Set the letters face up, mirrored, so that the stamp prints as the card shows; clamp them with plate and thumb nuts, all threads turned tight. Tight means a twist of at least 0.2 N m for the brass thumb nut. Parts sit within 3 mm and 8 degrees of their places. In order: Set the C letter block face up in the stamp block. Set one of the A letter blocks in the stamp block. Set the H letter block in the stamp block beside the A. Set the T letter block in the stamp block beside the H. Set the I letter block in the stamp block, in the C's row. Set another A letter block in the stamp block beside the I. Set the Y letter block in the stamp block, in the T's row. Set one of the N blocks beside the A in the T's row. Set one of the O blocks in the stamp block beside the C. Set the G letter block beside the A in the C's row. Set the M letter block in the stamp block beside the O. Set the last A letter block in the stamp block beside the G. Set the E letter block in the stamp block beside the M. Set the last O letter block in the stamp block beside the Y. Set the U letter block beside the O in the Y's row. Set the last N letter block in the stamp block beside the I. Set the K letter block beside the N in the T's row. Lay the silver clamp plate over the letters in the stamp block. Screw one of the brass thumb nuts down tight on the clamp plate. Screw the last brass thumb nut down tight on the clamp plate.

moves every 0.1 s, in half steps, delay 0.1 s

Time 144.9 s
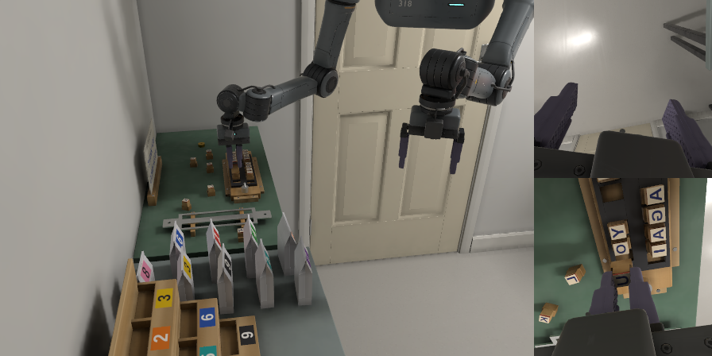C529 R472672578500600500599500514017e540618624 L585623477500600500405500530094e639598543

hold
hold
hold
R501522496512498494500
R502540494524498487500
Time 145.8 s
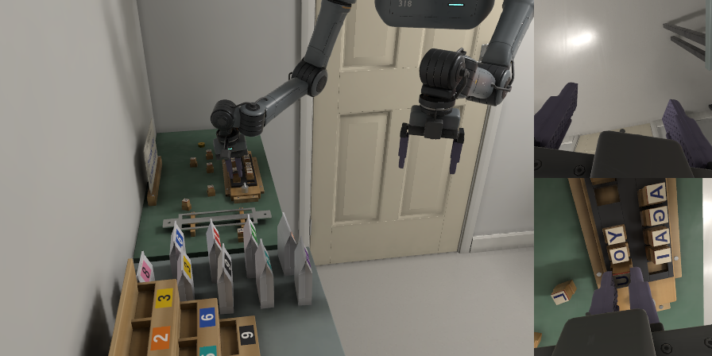C529 R472680577509598517599489512017e532616620 L585623477500600500405500530094e639598543

R494504491493500503500
R498508496485500507500
R500510500475498514500
R504508505471500516500
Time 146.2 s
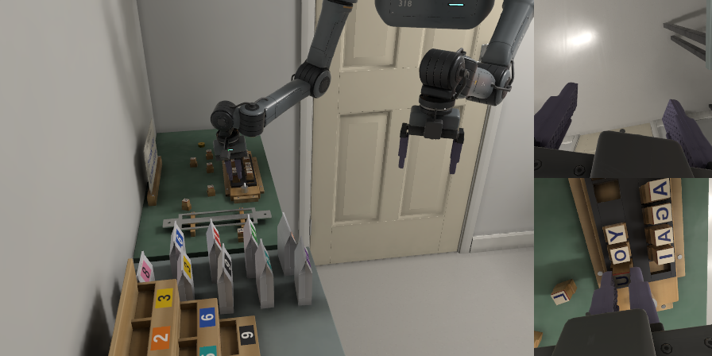C529 R472681576507599511599492513017e534616617 L585623478500600500405500530094e639598543

R504504505482500512500
R502502504
hold
hold
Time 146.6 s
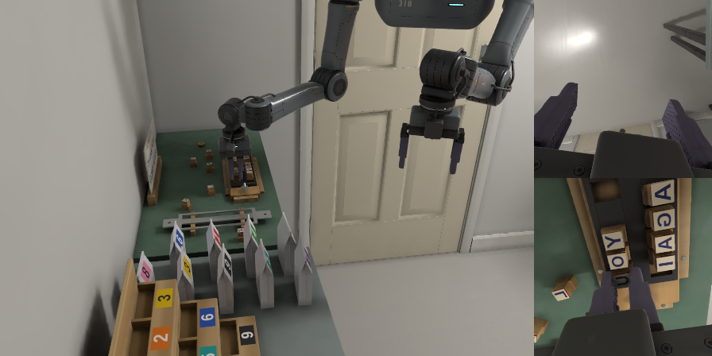C529 R472681577500600500599500513017e547619614 L585623477500600500405500530094e639598543

R500502503500500500511
hold
hold
hold
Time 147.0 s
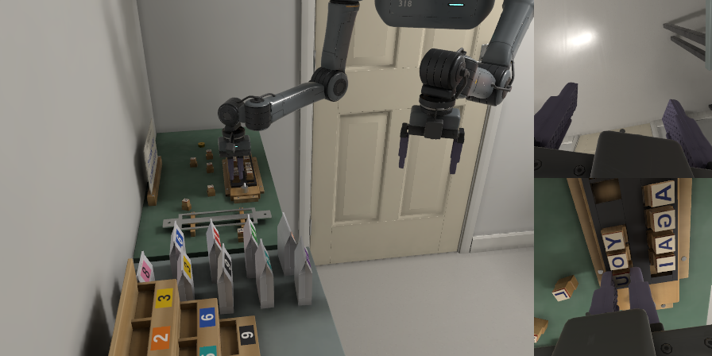C529 R472681577500600500599500514017e547619614 L585623477500600500405500530094e639598543

hold
hold
R500496497
R498482499
